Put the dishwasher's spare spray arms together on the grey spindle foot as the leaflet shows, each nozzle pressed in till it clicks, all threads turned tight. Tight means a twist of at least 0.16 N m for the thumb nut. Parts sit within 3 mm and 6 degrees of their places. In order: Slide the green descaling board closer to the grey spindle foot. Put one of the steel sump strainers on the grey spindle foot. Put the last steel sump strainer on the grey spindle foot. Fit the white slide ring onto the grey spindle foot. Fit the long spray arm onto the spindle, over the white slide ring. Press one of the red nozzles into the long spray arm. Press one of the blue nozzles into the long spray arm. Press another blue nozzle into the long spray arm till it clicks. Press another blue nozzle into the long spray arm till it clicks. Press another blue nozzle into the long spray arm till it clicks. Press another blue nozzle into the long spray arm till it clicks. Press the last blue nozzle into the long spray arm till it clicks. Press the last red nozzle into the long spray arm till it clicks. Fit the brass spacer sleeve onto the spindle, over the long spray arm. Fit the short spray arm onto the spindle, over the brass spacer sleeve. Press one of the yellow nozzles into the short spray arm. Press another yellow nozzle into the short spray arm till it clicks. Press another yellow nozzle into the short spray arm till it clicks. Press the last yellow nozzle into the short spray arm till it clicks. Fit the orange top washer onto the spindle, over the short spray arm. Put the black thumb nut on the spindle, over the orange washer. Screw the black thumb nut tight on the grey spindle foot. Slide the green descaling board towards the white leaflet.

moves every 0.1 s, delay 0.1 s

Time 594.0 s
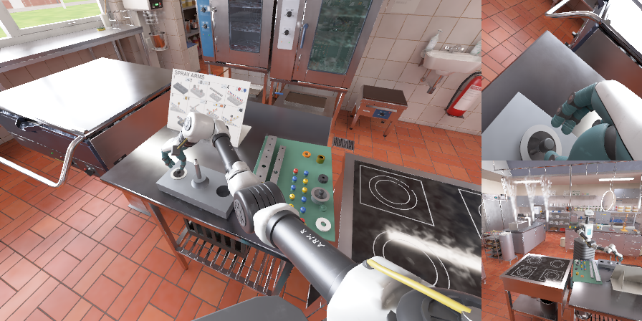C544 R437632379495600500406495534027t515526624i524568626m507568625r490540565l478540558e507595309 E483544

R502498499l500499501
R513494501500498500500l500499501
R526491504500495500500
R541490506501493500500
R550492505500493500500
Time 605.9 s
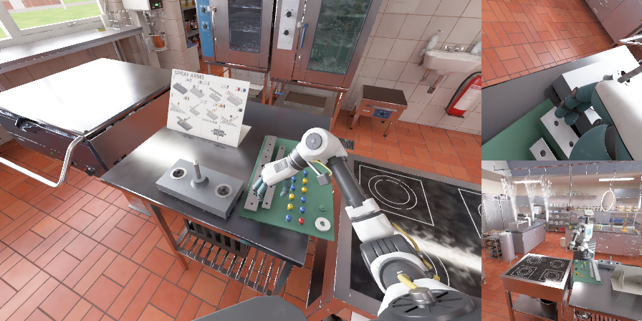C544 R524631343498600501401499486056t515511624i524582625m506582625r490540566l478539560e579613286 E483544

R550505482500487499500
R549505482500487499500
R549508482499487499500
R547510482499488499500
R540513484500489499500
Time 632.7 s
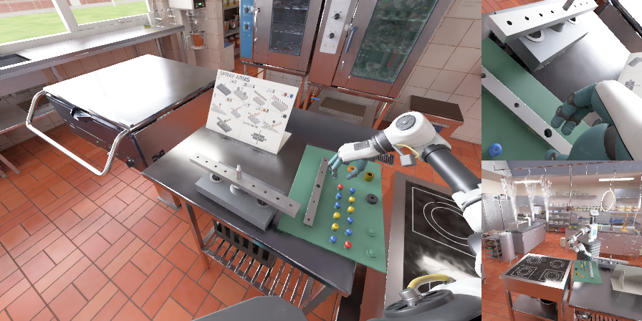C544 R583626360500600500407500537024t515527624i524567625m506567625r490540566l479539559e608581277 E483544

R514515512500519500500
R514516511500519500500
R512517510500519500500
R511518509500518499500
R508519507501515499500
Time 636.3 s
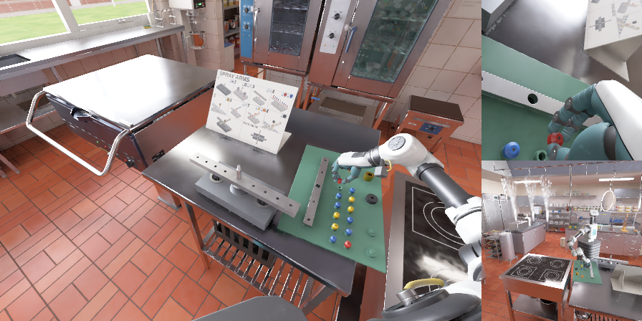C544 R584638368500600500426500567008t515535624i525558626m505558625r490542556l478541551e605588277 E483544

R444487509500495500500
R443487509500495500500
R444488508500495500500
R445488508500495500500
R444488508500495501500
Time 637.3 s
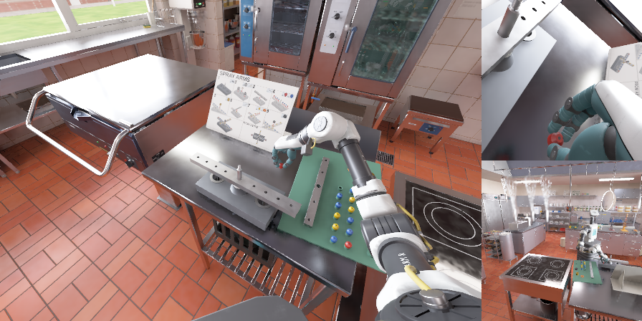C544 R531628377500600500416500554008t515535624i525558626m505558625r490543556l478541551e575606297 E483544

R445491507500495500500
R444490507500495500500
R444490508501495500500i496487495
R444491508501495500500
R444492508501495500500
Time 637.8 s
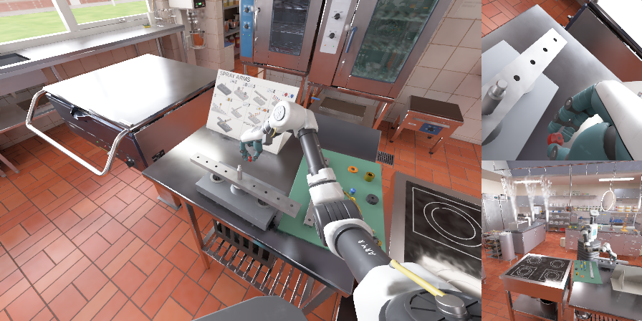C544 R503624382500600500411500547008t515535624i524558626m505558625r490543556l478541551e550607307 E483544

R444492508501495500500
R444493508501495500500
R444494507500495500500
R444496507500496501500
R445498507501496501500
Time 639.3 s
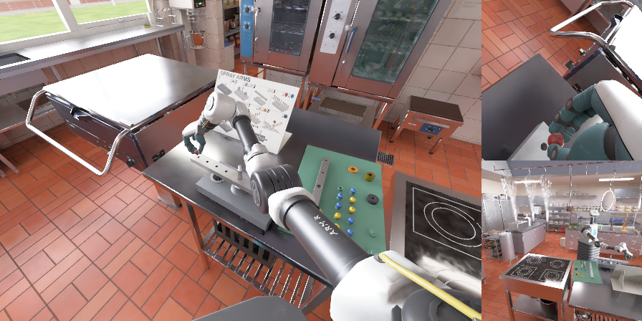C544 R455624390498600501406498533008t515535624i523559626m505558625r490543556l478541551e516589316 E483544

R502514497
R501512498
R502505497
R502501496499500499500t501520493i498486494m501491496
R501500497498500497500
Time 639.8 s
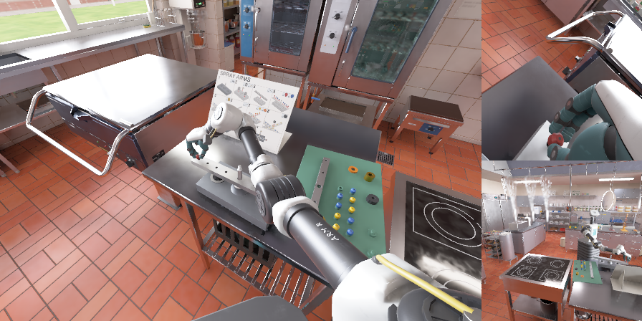C544 R456629389490600502406490533008t514535624i523559626m505558625r490543556l478541551e519595314 E483544

R498502499496500494500
R497505500494500492500
R498505500495500493500
R499504499497500496500
R500503498499500498500t504521492
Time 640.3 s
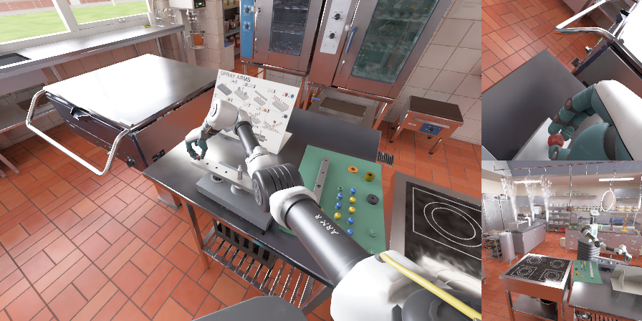C544 R456630389499600495406501533008t512534624i524557625m506559625r490543556l478541551e516587317 E483544

hold
hold
R500506498499500499500
R500510498499500498500
R500512497t505521492
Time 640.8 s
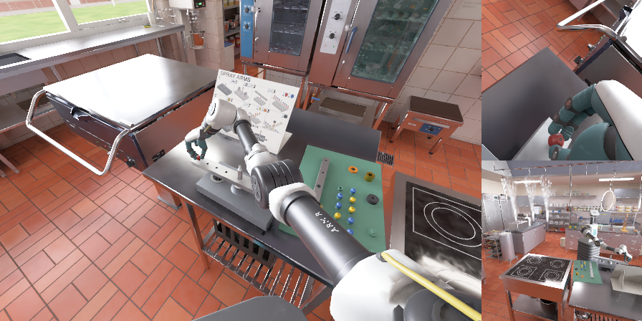C544 R456631390501600494406503533008t512534624i524557625m506559625r490543556l478541551e516585318 E483544

R500514497499500498500
R500514497
R500511497i498490496m499489495
R500505497500500500500
R500498498501500502500
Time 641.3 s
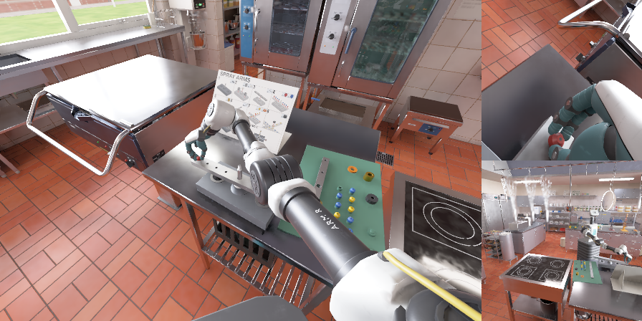C544 R455632390502600494406504533008t513535623i524557625m506559625r490543556l478541551e515583320 E483544

R501491498503500505500
R502486497504500507500t503516495i497493498m500492497
R501486496t501506498i499498499m500497499
Rt500499500i500501500m500501500
Rt500497500i501502500m500503500
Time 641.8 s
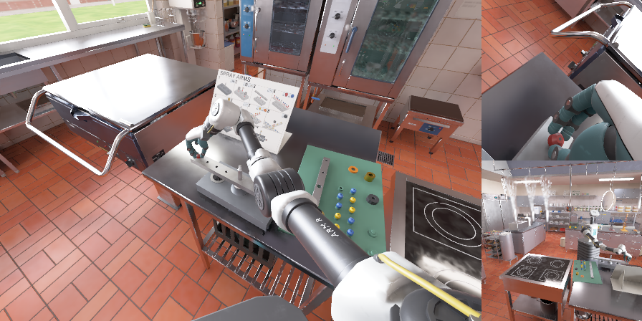C544 R456628389495600498406496533009t513534624i524558625m506559625r490543556l478541551e517591315 E483544

R499497499501500500500t500495500i500504500m500505500
R499489499502500497500t501494500i500507500m500506500r500498504l500499502
R499483498502500495500i499507500r500499503l501498506
R499485498502500496500t502498501i499504500r500498507
Rr500500504l500499502
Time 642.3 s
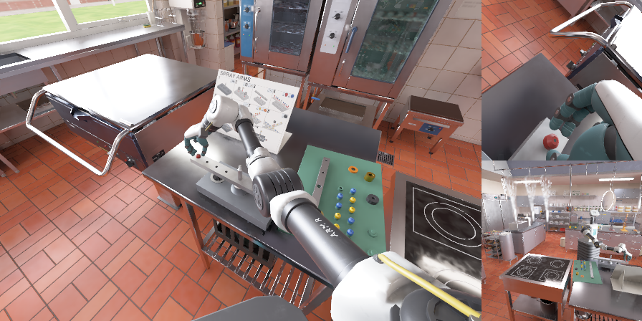C544 R456624389499600500406499533024t514527624i525566625m506566625r490542559l479540555e516590316 E483544

Rr500500504l500500502
Rr500500502l500500502
Rr500500502l501499502
Rl500500502
Rr500499501
R499498497r500499501l500500501
Rr500499501
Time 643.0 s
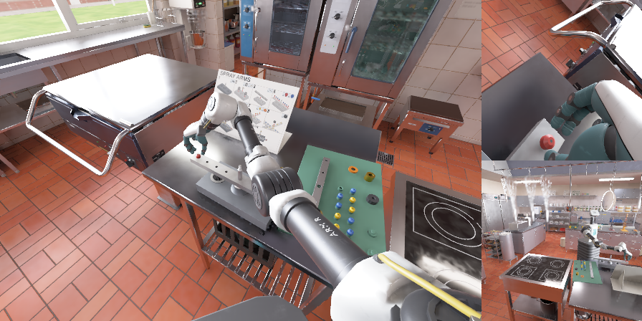C544 R456623389500600501406500533024t515527625i524566625m506567625r490541565l478539559e516590316 E483544

hold
hold
R489498501
R481498503
R483500502500499500500
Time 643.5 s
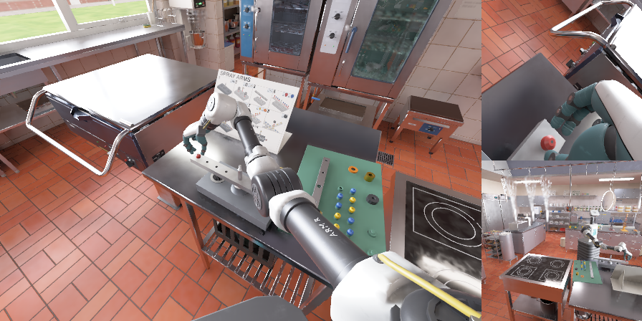C544 R455623389500600501406500533024t515527625i524566625m506567625r490540566l478539560e515589316 E483544

R493504500
R498509499500500500500
R499513499
R499517499
R499516498
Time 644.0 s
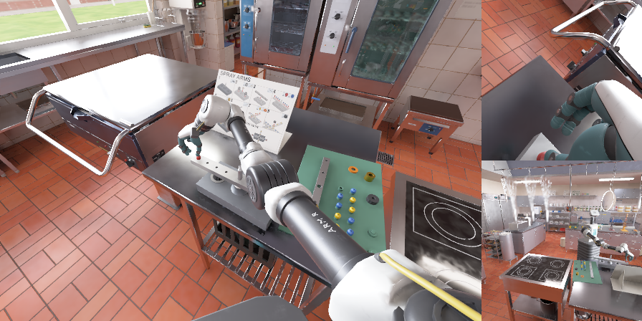C544 R451627390500600500406500533024t515527625i524566625m506567625r490540566l478539560e513585317 E483544

R500514498
R500512498
R499505499
R499498499
R500490499
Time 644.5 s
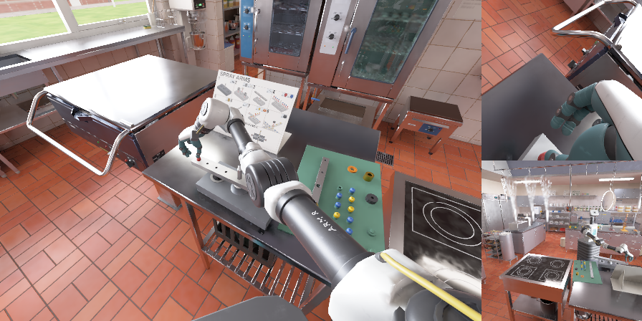C544 R450628391500600501406500533024t515527624i524566625m506567625r490540566l478539560e512584319 E483544

R501484498
R504480496
R508481494
R512485493
R513489494
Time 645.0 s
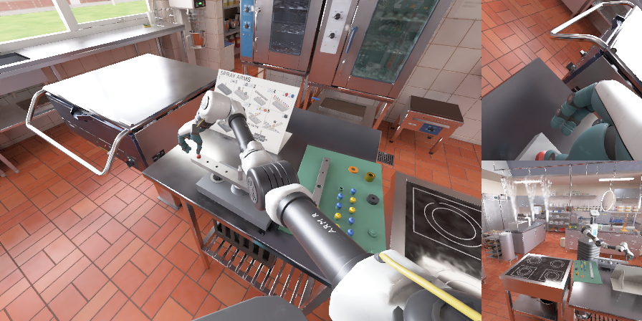C544 R452622389500600500406500533024t515527625i524566625m506567625r490540566l478539560e514586316 E483544

R508494496
R502497498
hold
hold
hold
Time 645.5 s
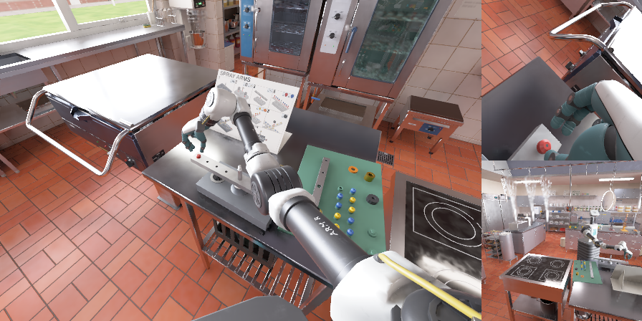C544 R456620388500600500406500533024t515527625i524566625m506567625r490540566l478539560e516589316 E483544

R514496495i500501500
R530495493
R545497491500501500500
R551499490
R555502489500501500500
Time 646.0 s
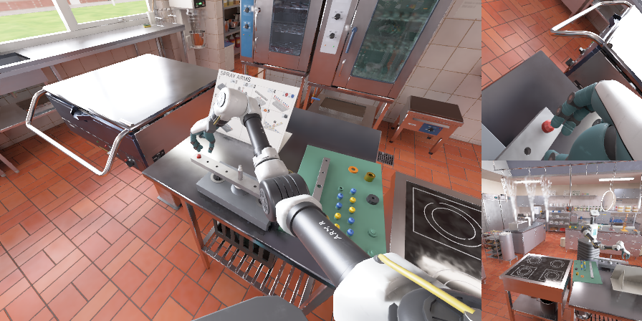C544 R466619386500600501406499533024t515527625i524567625m506567625r490540566l478539560e523595314 E483544

R555503489499501500500
R554503489499502499500
R554503489
R554503489500501500500
R554504489
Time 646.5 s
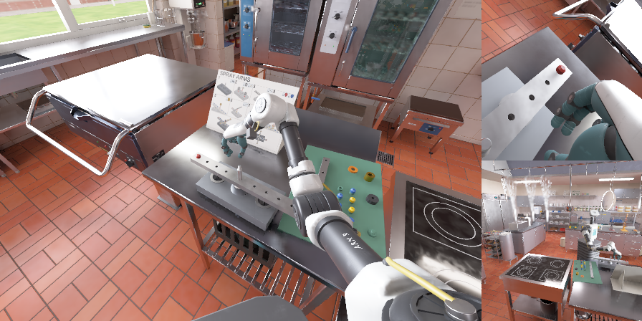C544 R497621381500600501407500536024t515527625i524567625m506567625r490540566l478539560e548606308 E483544

R554504489500501500500
R554504489
R553504490499501499500
R554505490
R554505489500502500500
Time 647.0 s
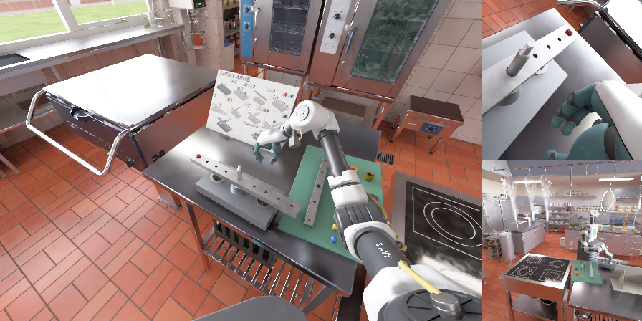C544 R522623376500600501407500537024t515527625i524567625m506567625r490540566l478539560e566606302 E483544

R554506489
R553505489500501500500
R554506490
R554506489500501499500
R554507489
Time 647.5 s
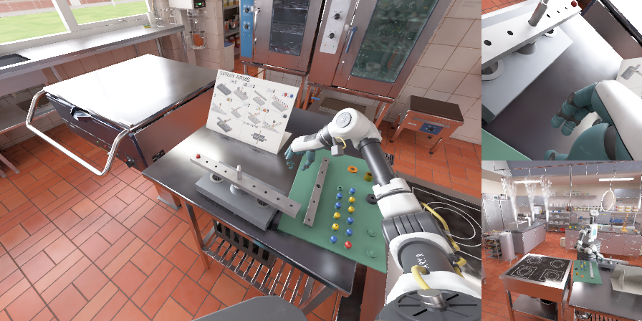C544 R550627372499600501408499539024t515527625i524567625m506567625r490540566l478539560e587600292 E483544

R554507489500502500500
R554507490
R553508490
R552509490500501499500
R552512489
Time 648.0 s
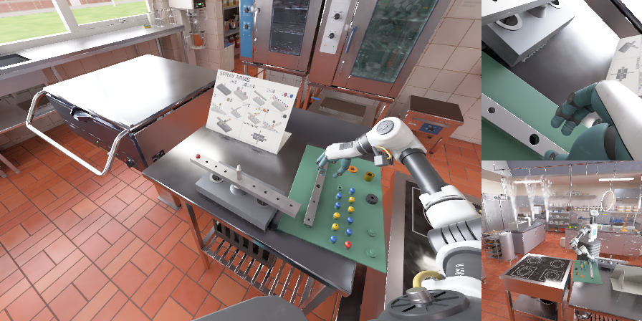C544 R578631367499600501409499541024t515527625i524567625m506567625r490540566l478539560e601590283 E483544

R550513490
R539515492499501500500
R526514494
R511509496
R503502498
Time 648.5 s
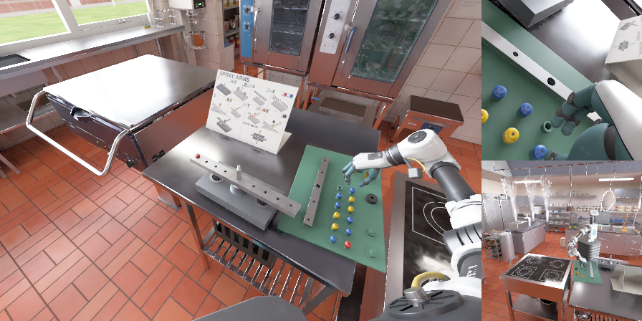C544 R600639363499600500410499543024t515527625i524567625m506567625r490540566l478539560e603587282 E483544

hold
hold
hold
R498507499
R498515498
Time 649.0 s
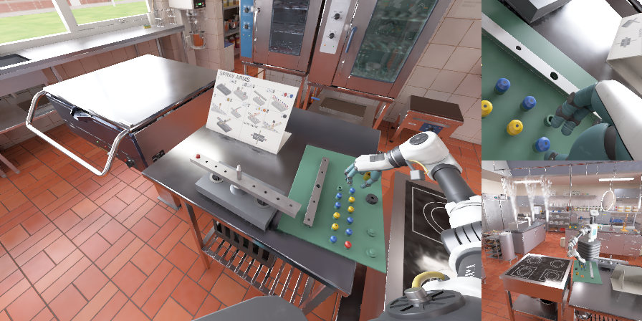C544 R601641363500600500410500543024t515527625i524567625m506567625r490540566l478539560e603588282 E483544

R498518498501501500500
R498515499t500506500i500496500m500495500
R499509499
Rt500506500i500496500m500495500
R499499499t500505500i500496500m500495500
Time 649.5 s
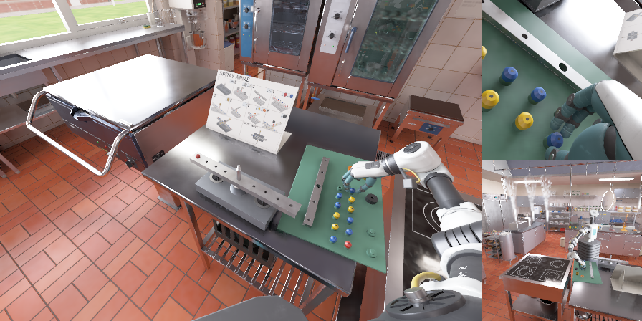C544 R601648363500600501410499543015t515533625i524563625m506562625r490540566l478539560e601591282 E483544

Rt500505500i500496500m500495500
Rt500500499i500495500m500499499
Rt500506498i499499499m500497498
Rt501515495i499495498m500494497r500500498l501501498
R499497498t502523492i498493497m500490496r500500497
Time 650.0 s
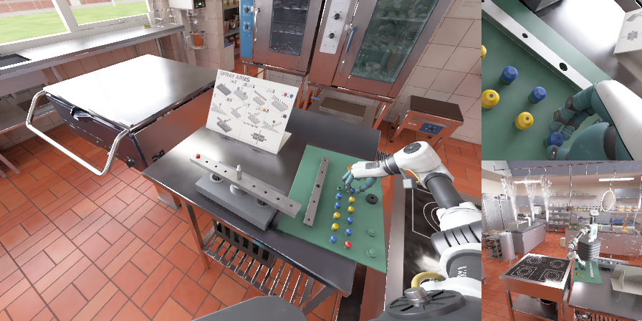C544 R601648363500600501410499543011t515534624i524561625m506560625r490540565l479539559e601591282 E483544

R498491498t502517494i499493498m500492497l501500497
R498485499r500500497l501500497
R498482499i498492498r500500497
R499482499i498491497l500500498
R499487499r500500497l500500498
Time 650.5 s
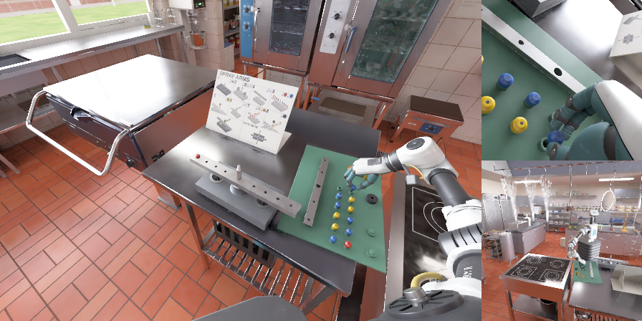C544 R601643363500600501410500543009t516536624i524562625m506560625r490540561l479540555e602589281 E483544

hold
Rr500501497l500501498
hold
hold
R485493500500498499500t501515495r499501499l500501498
R470487503500497499500
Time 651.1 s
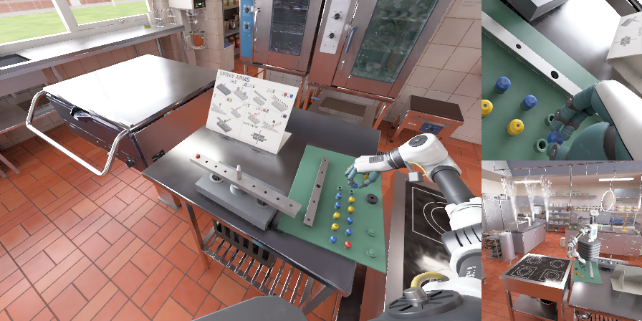C544 R601641363500600501410500543009t516536624i524561625m506559625r490541557l479540553e603588281 E483544

R456485505500496500500
R448485507500496500500i499492498r500501499l500501499
R444486507500495500500
R443487508500495500500
R444488508500495501500
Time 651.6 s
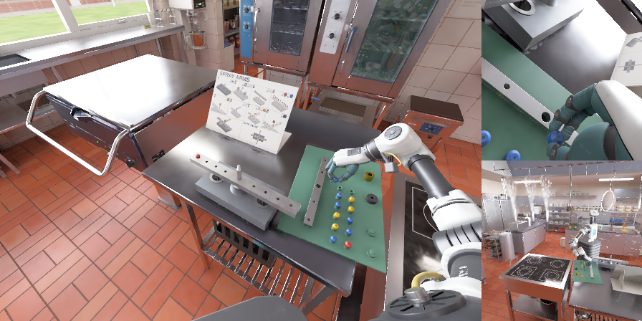C544 R577635366501600501407500536009t516536624i524561626m506559625r490542556l478542551e598593284 E483544

R443488508500495501500
R444489507500495500500
R444489507500496500500
R444489507500496500500
R444489507500495500500
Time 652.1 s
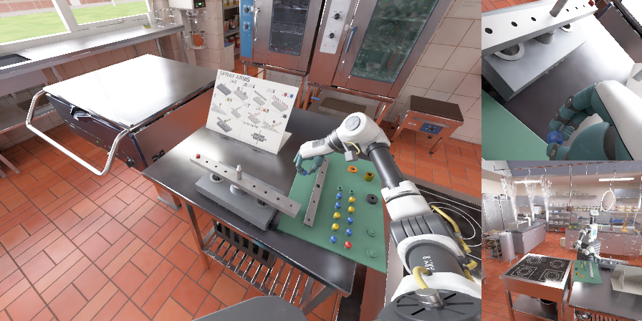C544 R549630370500600500404500528009t516536624i524561626m506559625r490542556l478542551e583602295 E483544

R444490507500495500500
R443490508500495501500
R443490507501495501500
R444490507501495500500
R445491507500495500500
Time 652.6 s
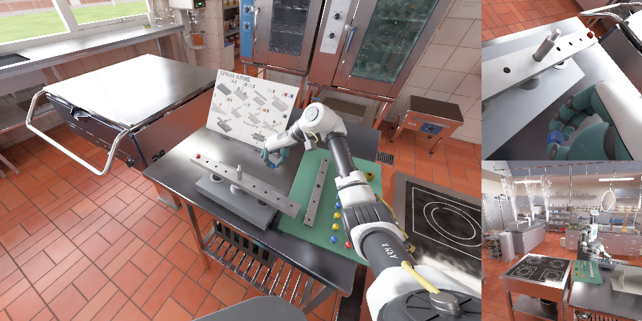C544 R523626374500600500402500520009t516536624i524561626m506559625r490542556l478542551e566605303 E483544

R444491507500495500500
R444491507500495500500t500516495i498491497r500501500
R443491507501495500500
R443493507501495500500t501517494i498491496m499491496
R444495506501496500500t501519493i498490496m499490496
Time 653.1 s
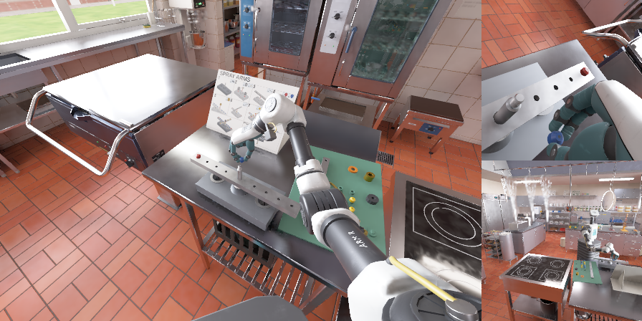C544 R492622379500600500401500511009t515536624i524561625m506559625r490543556l478542551e538601313 E483544

R444496507500496501500t502522491i498489495m499489495
R446498507500495501500i498489496
R456503505501496500500
R469507502501497500500
R485506500
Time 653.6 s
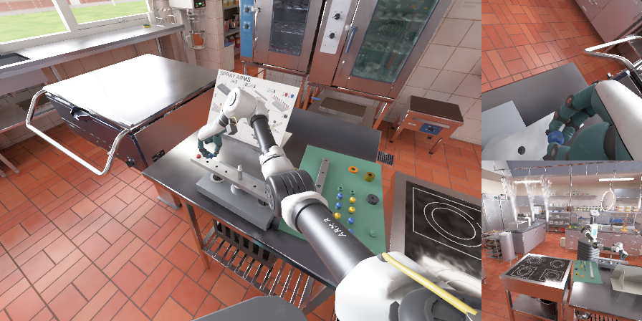C544 R467623383501600500400501503008t515536624i525561625m505559625r490543556l478542551e522591317 E483544

Rt501517494i497490497m501492497
R500499499t500514495i498492497m501493497
hold
hold
R501502499502500504500t501515495
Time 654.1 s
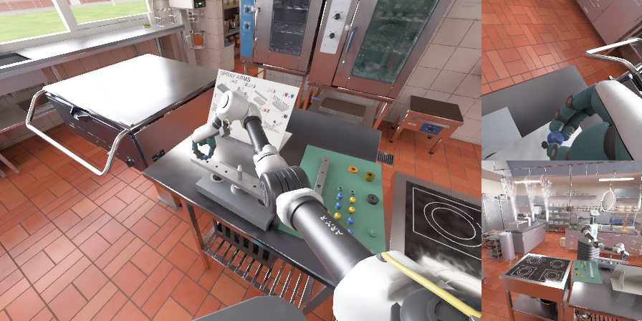C544 R464624383500600500400500502009t515536624i524561625m507559625r490543556l478542551e521590317 E483544

R503506498502500508500
R504510498502500507500t501516494
R502510498
R502507497
R502503496499500499500
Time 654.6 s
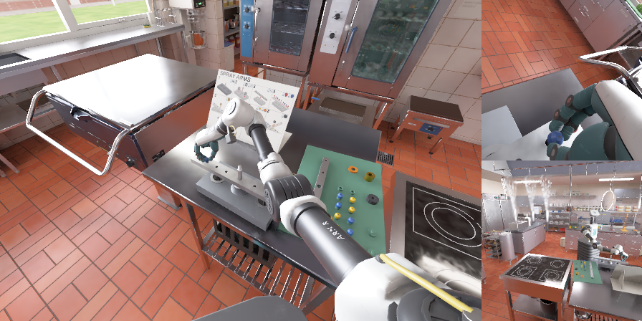C544 R465628383492600503400492502009t515536624i524561625m507559625r490543556l478542551e523595315 E483544

R501500498498500497500
R499501499497500495500
R498503500495500493500t501517494i498490497m499491496
R498506500494500492500t502520492i497489496m499490495
R498504499496500494500t502521492i497488496m499489495
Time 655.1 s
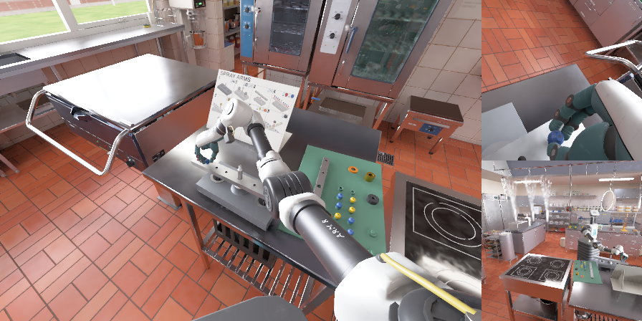C544 R466629383498600498400498502009t515536624i524561625m506559625r490543556l478542551e522592316 E483544

Rm500490496
hold
hold
R500506498500500499500
R500509498499500498500
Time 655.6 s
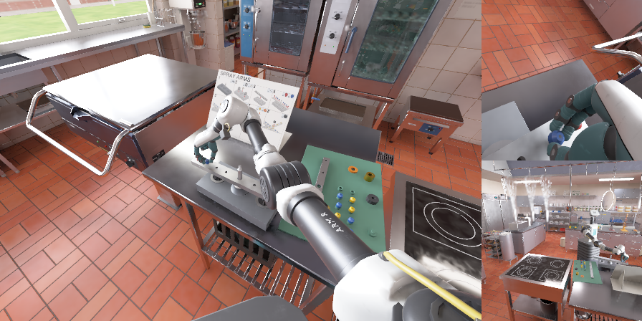C544 R465630383502600495400502502008t515536624i524561625m506559625r490543556l478542551e521587318 E483544

R500511498
R501513497
R501512497t502522492i498490497
hold
R500506498
